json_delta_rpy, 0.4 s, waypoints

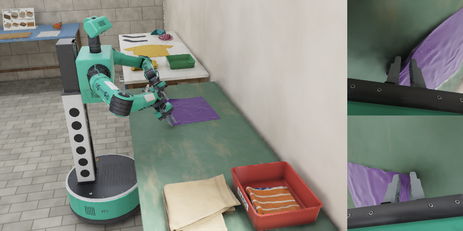R 489 -313 25, 52 2 -85, -82 -26 -51, 20. L 486 41 25, 45 -33 -83, 78 -31 54, 18. Base. Camera 287 -2092 968, 10 89 -45, 99 -13 -3

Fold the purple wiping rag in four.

{"right": {"position": {"x": -19.4, "y": -1.0, "z": 8.4}, "rotation": {"roll": -0.2, "pitch": 9.2, "yaw": 0.0}, "grip": 0.21}, "left": {"position": {"x": -26.6, "y": -9.0, "z": 4.2}, "rotation": {"roll": 9.0, "pitch": 10.5, "yaw": 0.3}, "grip": 0.19}, "base": {"forward": 0.0, "left": 0.1, "turn_left": 0.0}}
